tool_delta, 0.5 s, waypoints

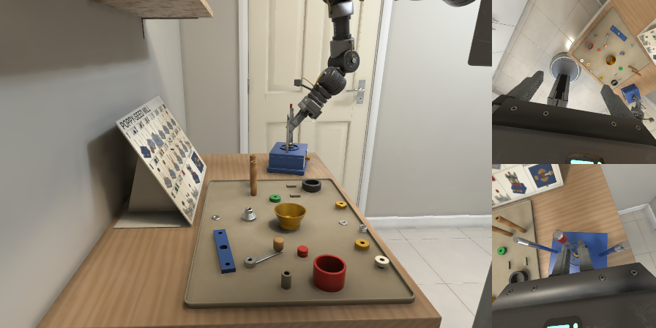R 156 267 1126, -64 77 1, 1 0 100, 16. L 240 -157 423, 0 100 0, -51 0 86, 110. Base. Camera 1275, 0 34 94, 100 1 0

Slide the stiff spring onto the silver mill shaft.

R497486455507500491503 L500500500 B500500500
